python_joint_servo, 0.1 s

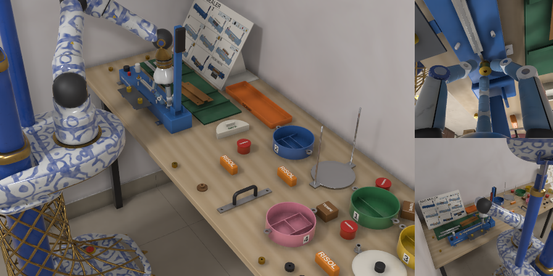R joints -69 55 -71 118 60 57 14, 445 95 74, 0 -6 -100, 67 -74 5, 25, tips 0 -20 147, 18 10 147, -17 11 147. Torso joints 531. Base. Camera -400 -1601 1245, 42 70 -58, 86 -52 0
arm.servo_j([-1.207, 0.954, -1.237, 2.066, 1.053, 0.997, 0.246])
arm.gripper.move(0.025)
arm.move_thumb(0.000, -0.020, 0.147)
arm.move_index(0.018, 0.010, 0.147)
arm.move_middle(-0.017, 0.011, 0.147)
torso.move(0.531)
base.move(0.000, 0.000, 0.000)

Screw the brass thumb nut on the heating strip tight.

arm.servo_j([-1.165, 0.877, -1.157, 2.063, 0.970, 0.924, -0.186])
arm.gripper.move(0.024)
arm.move_middle(-0.017, 0.010, 0.147)
